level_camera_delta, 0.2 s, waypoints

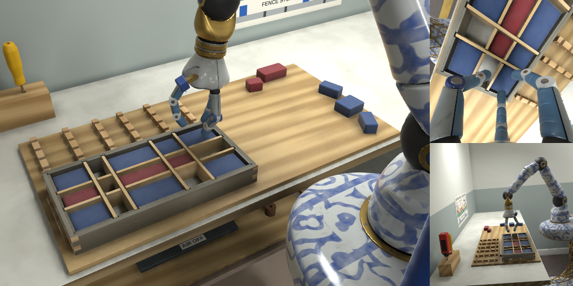R -33 523 762, -16 98 -10, -52 0 86, 42, tips 0 -29 147, 25 15 146, -25 15 147. Base. Camera 1427, 0 60 80, 100 0 0

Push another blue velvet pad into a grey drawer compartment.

R546500539505477498501t500500500i500500500m499500500 B500500500
